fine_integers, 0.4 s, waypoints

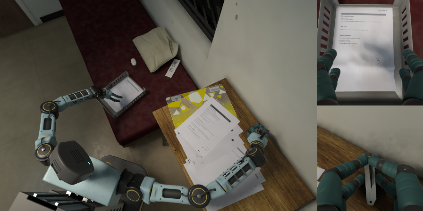R 539 -736 778, 82 -16 -55, -20 -98 0, 0, tips 19 -9 128, 19 4 126, -19 14 130, -19 -14 130. L 637 228 456, 47 -25 -85, -46 -89 0, 109, tips 19 63 131, 19 -63 131, -19 -63 131, -19 62 131. Camera 85 -377 1814, 38 17 -91, 32 -95 -4
53936,-73603,77812,26733,-2669,14429,0,1855,-865,12796,1857,415,12650,-1857,1407,12998,-1857,-1439,13006,63712,22772,45610,28164,-6940,8064,10938,1853,6260,13114,1857,-6298,13136,-1857,-6288,13086,-1857,6214,13079

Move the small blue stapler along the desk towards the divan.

53928,-73552,77838,26727,-2669,14432,880,1855,-1259,12936,1857,933,12866,-1857,996,12805,-1857,-1037,12819,63720,22775,45598,28099,-6913,8196,10887,1853,6183,13118,1857,-6289,13143,-1857,-6297,13078,-1857,6220,13072
